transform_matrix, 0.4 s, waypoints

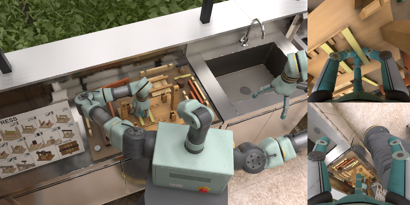R 331 -338 375, 0 0 -100, -77 64 0, 142, tips 0 -82 147, 71 41 147, -71 41 147. L 374 264 60, -7 8 -99, -47 88 10, 13, tips 0 19 147, 9 -9 144, -8 -9 143. Base. Camera -426 81 1352, 57 8 -82, 14 -99 0
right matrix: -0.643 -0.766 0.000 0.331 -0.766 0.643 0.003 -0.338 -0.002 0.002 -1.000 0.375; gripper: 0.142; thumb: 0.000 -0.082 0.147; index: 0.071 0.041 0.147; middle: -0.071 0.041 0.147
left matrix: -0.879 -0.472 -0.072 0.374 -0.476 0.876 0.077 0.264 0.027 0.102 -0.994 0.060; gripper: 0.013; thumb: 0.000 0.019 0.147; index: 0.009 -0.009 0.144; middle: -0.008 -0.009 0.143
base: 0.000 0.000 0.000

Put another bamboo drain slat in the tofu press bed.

left matrix: -0.879 -0.472 -0.073 0.374 -0.477 0.876 0.077 0.264 0.028 0.102 -0.994 0.060; gripper: 0.023; thumb: 0.000 0.025 0.147; index: 0.016 -0.012 0.145; middle: -0.015 -0.012 0.144
